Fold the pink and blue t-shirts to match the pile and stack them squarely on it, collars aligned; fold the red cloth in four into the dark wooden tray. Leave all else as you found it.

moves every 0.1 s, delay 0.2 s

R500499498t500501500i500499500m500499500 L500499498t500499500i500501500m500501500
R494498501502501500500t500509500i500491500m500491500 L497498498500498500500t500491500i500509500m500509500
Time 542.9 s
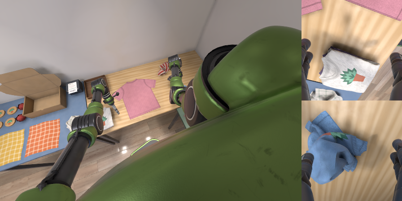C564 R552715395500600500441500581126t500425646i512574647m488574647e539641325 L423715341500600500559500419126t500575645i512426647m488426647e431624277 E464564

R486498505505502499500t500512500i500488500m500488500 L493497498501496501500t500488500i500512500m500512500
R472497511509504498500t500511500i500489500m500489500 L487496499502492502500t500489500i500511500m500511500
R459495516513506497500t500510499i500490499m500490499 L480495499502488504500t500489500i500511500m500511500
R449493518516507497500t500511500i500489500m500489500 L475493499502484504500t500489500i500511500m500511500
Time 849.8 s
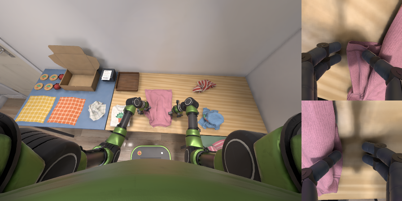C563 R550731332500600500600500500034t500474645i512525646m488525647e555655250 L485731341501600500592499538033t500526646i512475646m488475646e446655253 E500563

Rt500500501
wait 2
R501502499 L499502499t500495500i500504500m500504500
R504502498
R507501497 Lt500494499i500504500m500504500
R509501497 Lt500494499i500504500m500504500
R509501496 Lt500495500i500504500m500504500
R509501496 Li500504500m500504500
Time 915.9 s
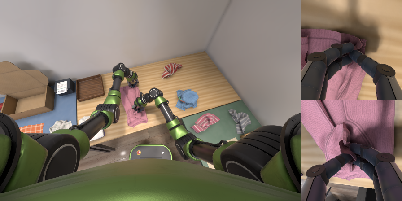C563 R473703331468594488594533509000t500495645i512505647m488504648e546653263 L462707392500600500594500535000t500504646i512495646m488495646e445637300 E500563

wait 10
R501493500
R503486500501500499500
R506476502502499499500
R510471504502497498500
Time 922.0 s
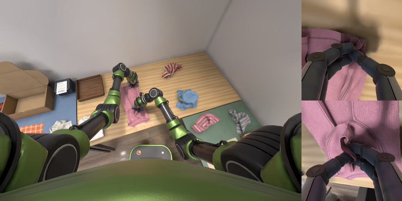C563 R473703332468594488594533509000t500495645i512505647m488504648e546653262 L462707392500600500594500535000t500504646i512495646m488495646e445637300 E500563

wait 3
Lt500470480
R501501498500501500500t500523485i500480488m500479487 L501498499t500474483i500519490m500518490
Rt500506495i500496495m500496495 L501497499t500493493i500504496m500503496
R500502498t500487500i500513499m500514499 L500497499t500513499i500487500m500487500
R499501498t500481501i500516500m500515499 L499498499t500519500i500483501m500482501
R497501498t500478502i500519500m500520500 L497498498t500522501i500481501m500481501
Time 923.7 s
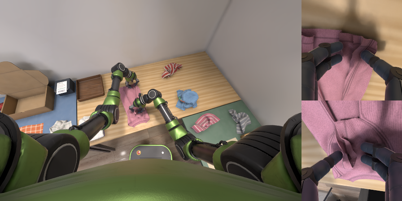C563 R470704331468594488594533508028t500477645i512522646m488521646e546653262 L459706391500600500594500535028t500523645i512478646m488478646e444638299 E500563

R492497496t500500501i500499500m500499500 L491498496t500501501i500500501
R490495496 L489497495
R490494495t500498501i500500501 L487496494t500507502i500494501m500494501
R491489496m500500501 L486492494
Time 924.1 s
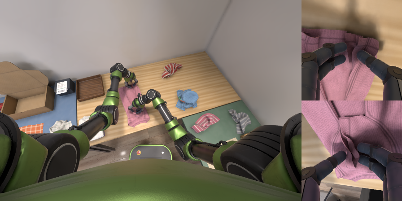C563 R468703330468594488594533508018t500482644i512518645m488517646e545653262 L457705390500600500594500535016t500517644i512483646m488483646e443639298 E500563

R493485496t500494501i500505501m500506501 L485487493
R499478499 L484480493t500502500
R506474501 L482473492i500499500
R516470505m500503500 L477468491
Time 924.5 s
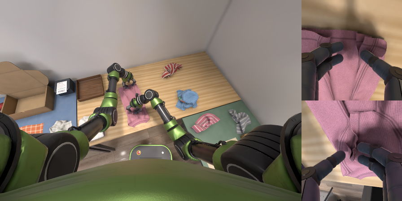C563 R465701329468594489594533508021t500480645i512518646m488517646e544653262 L453703388500600500594500535028t500523646i512478647m488478646e441640296 E500563

R522471507i500501500 L474467490500501500500
R519478505 L479475491
R512488503 L488486494
R505495500
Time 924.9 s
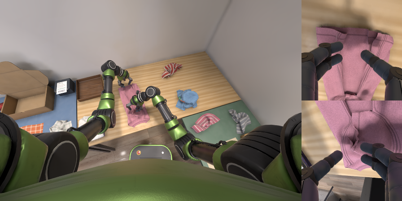C563 R469692330468594489594533508029t500476645i512522647m488523647e545653262 L446694386500600500594500535029t500524645i512477647m488477646e439641294 E500563

hold
hold
hold
hold
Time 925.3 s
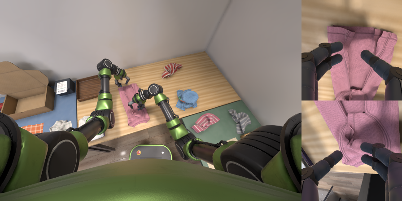C563 R472689331468594488594533508030t500476645i512523647m488523647e546653263 L443691385500600500594500534029t500524645i512477647m488477646e438642293 E500563

R505499499500501499500t500496500i500505500m500504500 L497497490500498500500t500504500i500496500m500496500
R511499498500503498500t500495500m500505500 L493495480500496500500t500505500i500495500m500495500
R519499498500505496500 L488493466500493500500i500495500
R525499496500507495500 L486492455500491500500
R528499496500508494500i500501500 L486492448500489500500t500501500
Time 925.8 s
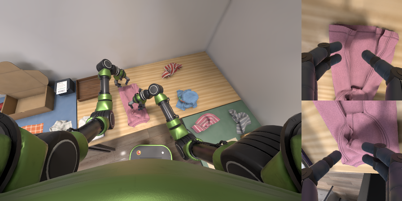C563 R473689331468594489594533507035t500473645i512526647m488526647e546653262 L442691383500600500593500536034t500527645i512475647m488475646e438643291 E500563

R527498495500508494500 L488493445500488500500
R525499495500508493500 L492494445500488500500
R522499494500508493500 L496495447500488500500
R519499493500509493500 L502497449499488500500
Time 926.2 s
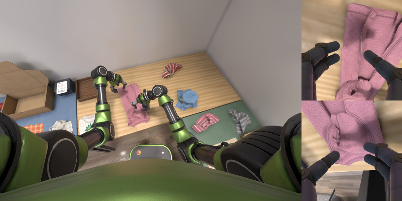C563 R481689330473596491596527500040t500471645i512528647m488528647e549654258 L438688368500600501589500546039t500529645i512472647m488472646e438649276 E500563

R516499491500509494500 L507498450499488500500
R513500490500510494500 L513500451499486500500
R511502488500510493500 L517501450500485500500
R510503488501510493500 L520503450500484500500
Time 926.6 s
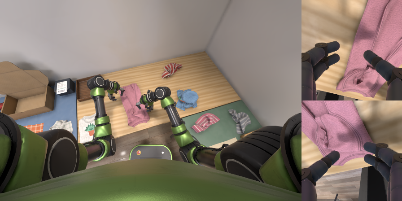C563 R487689329479598493598520490040t500471645i512528647m488528647e551654254 L437687352500600500582499557039t500529645i512472647m488472646e441654260 E500563

R509505488501510493500 L522505449500484500500
R509506488501510494500 L523507449500484500500
R508508489501510494500 L524508449500484500500
R507508489501509494500 L524509450500484500500
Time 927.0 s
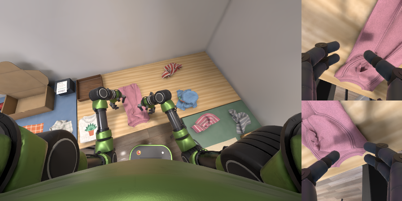C563 R491690325486599496597513480040t500471645i512528647m488528647e553655249 L443688336500600500571500570039t500529645i512472647m488472646e445655241 E500563

R506510490501509493500 L523511452500484500500
R505514490502510493500 L522516454500484500500
R504518491502510494500 L520521458500485500500
R502520492502509495500 L516522464500487500500
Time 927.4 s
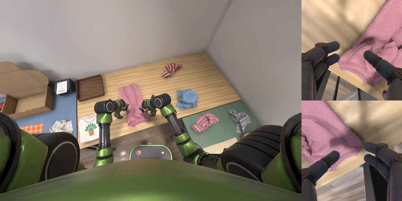C563 R493692322492600497595506470040t500471645i512528647m488528647e555655245 L451691320500600500557500582039t500529645i512472647m488472646e446652221 E500563

R501518494502507496500 L512520473500490500500
R500512496 L508514483
hold
hold
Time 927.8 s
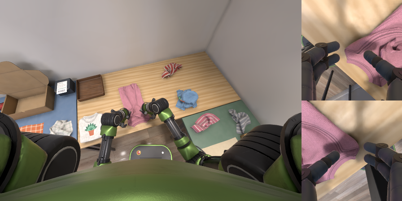C563 R494698320499600500592501460040t500471645i512528647m488528647e557655242 L456698309500600500544500590039t500529645i512472647m488472646e440646207 E500563

hold
hold
hold
hold
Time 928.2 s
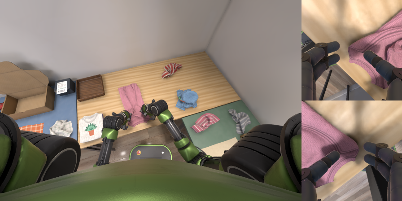C563 R494700320500600501591500458040t500471645i512528647m488528647e558655241 L457700306500600500542500591039t500529645i512472647m488472646e439645205 E500563

R501504499 L500504500
R501508500 L500508500
R501512500499501500500 L500512500
R501513500 L500513500
R500514500 L500514501
R500513500 L500513501
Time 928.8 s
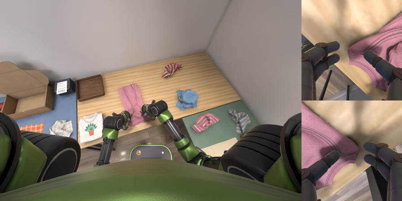C563 R494703320500600500591500458040t500471645i512528647m488528647e558655241 L457702307500600500542500591039t500529645i512472647m488472646e439645205 E500563

R500509500 L500509500
hold
hold
hold
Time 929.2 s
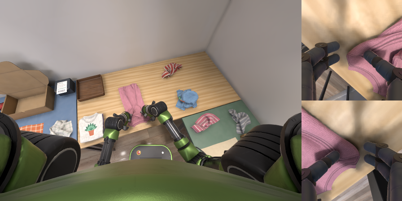C563 R494706320500600500591500458040t500471645i512528647m488528647e558655241 L457706307500600500542500591039t500529645i512472647m488472646e439646205 E500563

hold
L501500500
hold
R501500500
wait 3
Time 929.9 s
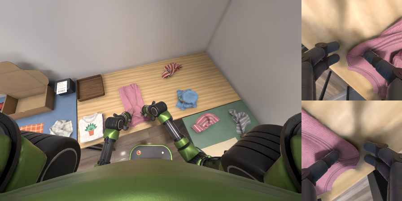C563 R495707320500600500591500458040t500471645i512528647m488528647e558655241 L457707307500600500542500591039t500529645i512472647m488472646e439646206 E500563

hold
R500501500 L500501499
L500502499
R500502500 L500503499
L500503499
R500501499 L500504499
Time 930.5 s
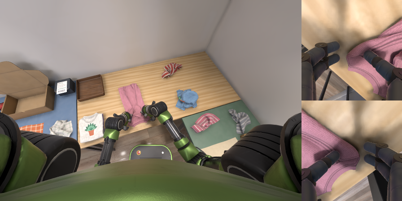C563 R495707320500600500591500458040t500471645i512528647m488528647e558655241 L457707307500600500542500591039t500529645i512472647m488472646e439646206 E500563

R500501499 L500504500
L500504499
R501502499
L500503499
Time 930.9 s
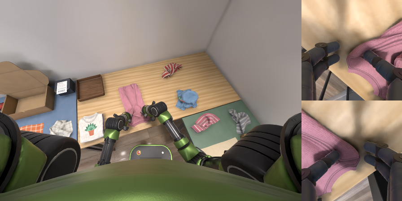C563 R495707320500600500591500458040t500471645i512528647m488528647e558655241 L457708307500600500542500591039t500529645i512472647m488472646e439646206 E500563

hold
R500501500 L500502499t500501501
hold
R500501500 Lt500502501
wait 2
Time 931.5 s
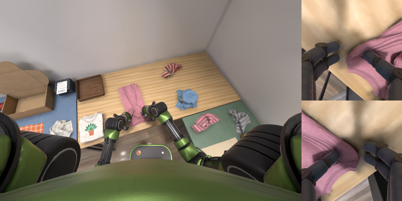C563 R495708320500600500591500458040t500471645i512528647m488528647e558655241 L457708307500600501542499591039t500528645i512472647m488472646e439646206 E500563

R500501499
R500502499
Lt500502501
Lt500503501
Rt500499501
R501502500
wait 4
R500503499
Lt500503500
hold
Rt500498500
hold
hold
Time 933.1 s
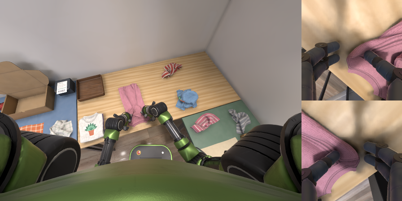C563 R494708320499600500591501458039t500471645i512528647m488528647e558655241 L457708307500600501542499591040t500529645i512472647m488472646e439646206 E500563

R500502500t500504500i500495500m500495500 Lt500497501i500505500m500505500
R499502500 L501502501t500496501
R498502501i500495500m500495500 L501502502i500505500
Rt500504500i500495500m500495500 L501503502t500495500i500505500m500505500
R498502501t500504500i500495500m500495500 L501503501t500495500i500505500m500505500
Rt500504500i500495500m500495500 L501502501t500495500i500505500m500505500
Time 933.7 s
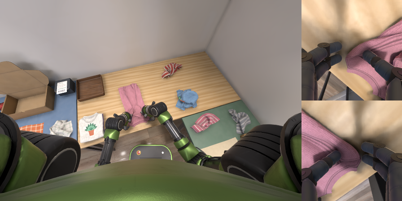C563 R494708321499600500591501458033t500474645i512523647m488524647e558655241 L458708308500600501542499591033t500526646i512476647m488477646e439646206 E500563

R498503501t500504500i500495500m500495500 L501502501t500495500i500505500m500505500
R498502500t500504501i500495500m500495500 L501503501t500495500i500505500m500505500
R498502500i500495500m500495500 L501503501t500495500i500505500m500505500
R498503500t500504501i500495500m500495500 L502503501t500495500i500505500m500505500
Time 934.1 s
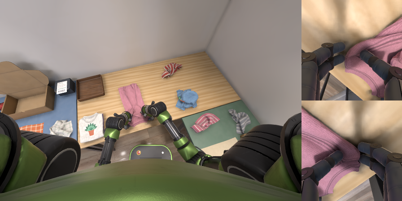C563 R493708321499600500591501458023t500478645i512518647m488518647e557655242 L458708309500600501542499591022t500522645i512482647m488482646e439646207 E500563

R498503500t500505500i500495500m500495500 L502503501t500496500i500505500m500505500
R498503500t500505500i500494500m500495500 L502503501t500496500i500505500m500505500
R498503500t500505500i500494500m500495500 L501503501t500496500i500505500m500505500
R498503500t500505500i500494500m500495500 L501503501i500505500m500505500
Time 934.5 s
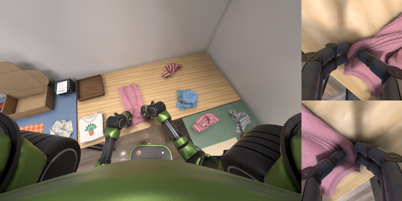C563 R492708321499600500591501458014t500482646i512512647m488513647e557655243 L458708310500600501542499591012t500517645i512487647m488487647e438647208 E500563

R498502500t500505500i500494500m500495500 L501503501t500496501i500506500m500505500
Rt500505500i500494500m500495500 Li500506500m500505500
R500503500t500499500i500494499m500494499 Lt500496501i500506500m500506500
Ri500495499m500494499 Lt500501500i500506499m500507499
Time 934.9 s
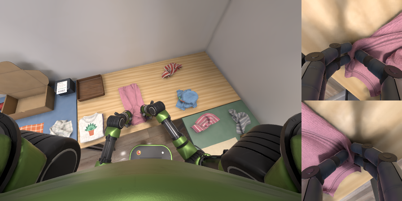C563 R491708322499600500591501458003t500487645i512506647m488508647e557655243 L459708310500600501542499591003t500513645i512493647m488492647e438647209 E500563

R501503499t500506498i500494497m500495498 Lt500494497i500507497m500507497
Rt500518492i500486492m500487493 L500503499t500482491i500516492m500515492
Rt500528485i500479487m500480488 Lt500471484i500523487m500522487
Rt500529483i500476486m500478487 Lt500469482i500525485m500524486
hold
